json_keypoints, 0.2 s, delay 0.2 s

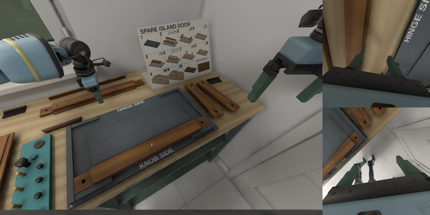R 415 -277 249, 0 0 -100, 0 -100 0, 110. L 620 288 57, -1 -1 -100, -89 -46 1, 64. Base. Head 0 49. Camera 207 0 445, 66 0 -75, 0 -100 0
{"right": {"points": [414.5, -276.6, 369.0, 414.5, -211.7, 249.0, 414.6, -341.7, 249.1]}, "left": {"points": [621.3, 289.3, 177.4, 582.8, 269.0, 58.0, 656.9, 307.9, 56.8]}, "base": [0.0, 0.0, 0.000], "head": [-0.001, 0.849]}

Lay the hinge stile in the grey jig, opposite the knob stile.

{"right": {"points": [414.6, -276.9, 369.5, 414.6, -211.9, 249.5, 414.6, -341.9, 249.5]}, "left": {"points": [675.2, 328.7, 166.7, 637.7, 308.9, 46.9, 711.8, 347.7, 46.5]}, "base": [-0.2, 0.1, 0.000]}
